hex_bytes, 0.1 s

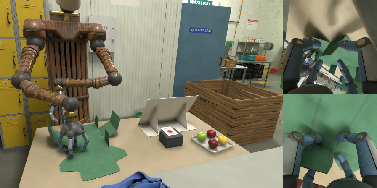R -362 661 983, 0 100 0, 13 0 -99, 72, tips 0 -45 178, 45 -1 178, 0 46 178, -46 0 179. L -515 598 1245, 28 79 -55, -36 62 70, 72, tips 0 46 179, 46 0 179, 0 -46 179, -46 0 178. Base. Camera 682, 2 29 96, 100 -5 0

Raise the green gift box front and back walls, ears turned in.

801803805800800800A1A8008008008008008008008008008008008008017D07FB7ED800800A17800800800800800800800800800800800800800800800
